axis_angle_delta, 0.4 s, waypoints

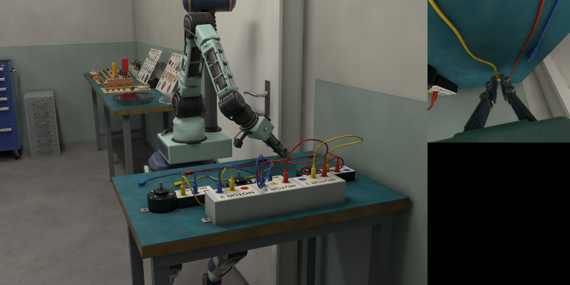R 433 229 872, -12 71 -69, -97 -23 -7, 11. Base. Camera 1827 -480 1333, -92 30 -26, 32 95 -2

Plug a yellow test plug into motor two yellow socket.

position: 3.0 -1.5 6.2; rotation: -0.54 -0.64 0.55 25.8; gripper: 0.0
base: 0.0 0.0 0.0
